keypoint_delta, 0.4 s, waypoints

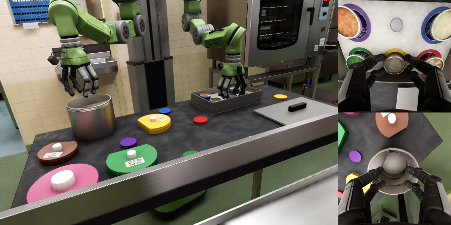R -319 209 736, 0 100 0, -91 0 42, 46, tips 19 -31 147, 18 31 147, -18 31 146, -18 -31 147. L 252 330 918, 0 100 -1, 91 1 42, 41, tips 19 29 146, 18 -29 146, -18 -29 146, -18 28 146. Base. Camera 376, -3 39 92, 100 7 0

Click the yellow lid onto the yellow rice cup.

R500500500496500502504500498t500500500i500500500m500500500r500500500 L531459507504500502495500497t500504500i500496500m500496500r500504500 B500500500
